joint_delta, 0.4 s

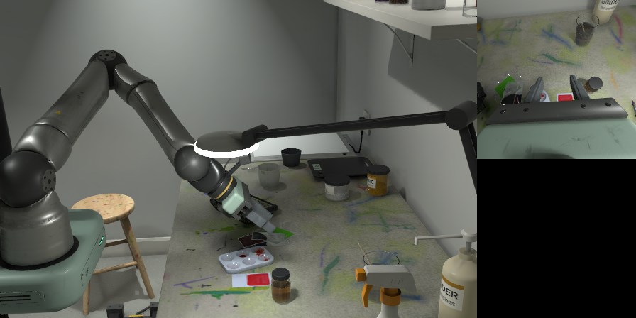R joints -76 64 -74 137 139 48 87, 532 96 140, 73 4 -68, 5 -100 -1, 53. Torso joints 534. Base. Camera 473 -1032 698, 0 94 -34, 100 -1 -4

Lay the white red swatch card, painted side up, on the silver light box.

R529593569524619576463514 T501
